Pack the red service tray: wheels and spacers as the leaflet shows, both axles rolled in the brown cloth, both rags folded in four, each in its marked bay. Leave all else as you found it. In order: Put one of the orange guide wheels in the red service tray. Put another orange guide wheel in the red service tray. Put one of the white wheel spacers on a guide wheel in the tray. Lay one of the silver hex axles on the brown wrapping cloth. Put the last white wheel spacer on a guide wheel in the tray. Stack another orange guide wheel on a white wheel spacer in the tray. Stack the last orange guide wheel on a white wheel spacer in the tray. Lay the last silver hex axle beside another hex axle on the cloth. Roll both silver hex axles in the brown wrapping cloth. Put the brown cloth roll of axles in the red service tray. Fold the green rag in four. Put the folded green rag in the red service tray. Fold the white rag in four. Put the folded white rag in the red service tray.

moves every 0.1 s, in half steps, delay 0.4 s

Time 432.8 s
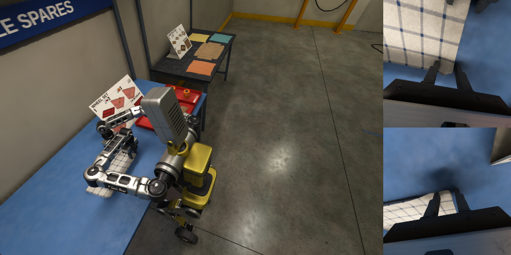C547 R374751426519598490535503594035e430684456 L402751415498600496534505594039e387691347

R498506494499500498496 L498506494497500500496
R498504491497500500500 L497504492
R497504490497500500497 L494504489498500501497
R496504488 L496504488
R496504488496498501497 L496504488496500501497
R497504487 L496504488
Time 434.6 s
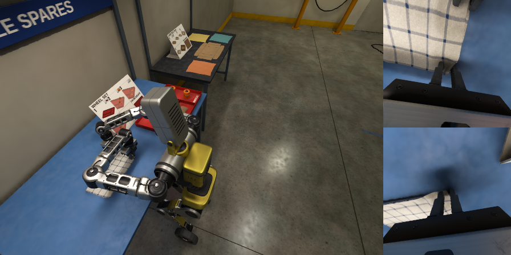C547 R373751422518597487535506594016e430686455 L401751412497600492534508594020e387690346

R500504500500500500497 L499506498500500500497
hold
L500506500500500500497
hold
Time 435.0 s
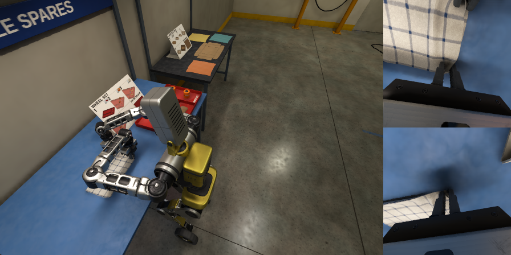C547 R373751422518597487535506594010e430686454 L401751412497600492535508593015e387690346

L500506500500500500497
L499506498500500500495
hold
hold
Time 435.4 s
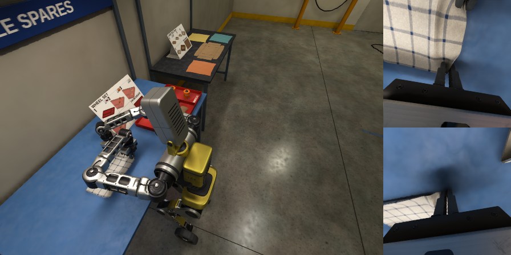C547 R373751422518597486535507594005e430686455 L401751412496600492535509593010e387690346

hold
L502506499
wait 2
R500490500501500502500 L500490497501500502500
R502474499502502503500 L502474493502502503500
R503454498504502505495 L502454493503504508500
R504442495502504506500 L504442492504504512500
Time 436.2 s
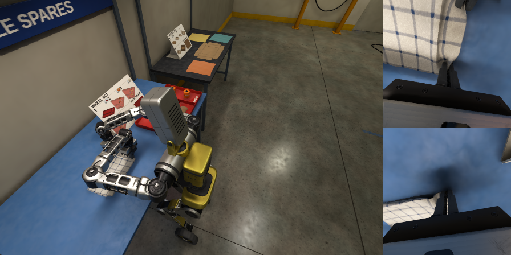C547 R373751422518597486535507594005e430686455 L401751412496600492534508593003e387690346

R502438496503504508500 L503438490504504512500
R502438496503504508500 L503440490503504510500
R504438495503504508500 L504440492506504511500
R504442495502504506500 L504442492506504511500
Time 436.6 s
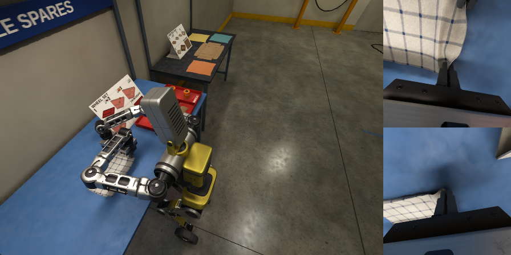C547 R373747422517598487535506593004e431682456 L401747411494600494535508593003e387687344

R502454496501502504500 L504454492503504508500
R500468497502502503500 L501468494502502506500
R500484500 L500484497
hold
